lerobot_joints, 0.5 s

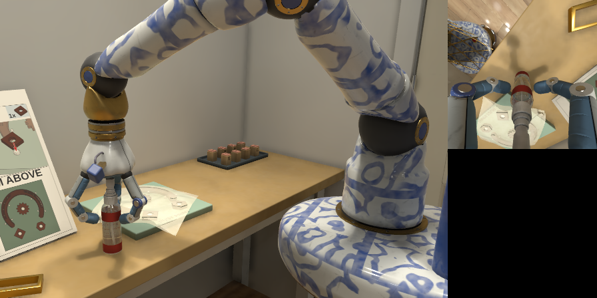R joints -70 47 -55 97 43 60 -1, 471 260 62, 0 -1 -100, 100 2 0, 42, tips 0 -29 133, 25 14 133, -25 15 133. Torso joints 480. Base. Camera -24 780 383, 45 -85 -26, -88 -48 3
{"j1.pos": -69.7, "j2.pos": 47.3, "j3.pos": -54.7, "j4.pos": 96.7, "j5.pos": 43.4, "j6.pos": 60.0, "j7.pos": -0.9, "grip.pos": 29, "thumb_x.pos": 0.0, "thumb_y.pos": -29.0, "thumb_z.pos": 132.6, "index_x.pos": 24.9, "index_y.pos": 14.4, "index_z.pos": 132.6, "middle_x.pos": -25.0, "middle_y.pos": 14.5, "middle_z.pos": 132.8, "t1.pos": 480.0, "forward.pos": 0.0, "left.pos": 0.0, "turn_left.pos": 0.0}

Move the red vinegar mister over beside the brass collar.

{"j1.pos": -69.7, "j2.pos": 47.3, "j3.pos": -54.7, "j4.pos": 96.7, "j5.pos": 43.4, "j6.pos": 60.0, "j7.pos": -0.9, "grip.pos": 17, "thumb_x.pos": 0.0, "thumb_y.pos": -23.6, "thumb_z.pos": 132.7, "index_x.pos": 16.0, "index_y.pos": 9.4, "index_z.pos": 132.7, "middle_x.pos": -16.1, "middle_y.pos": 9.0, "middle_z.pos": 132.9, "t1.pos": 480.0, "forward.pos": -0.1, "left.pos": 0.1, "turn_left.pos": 0.0}
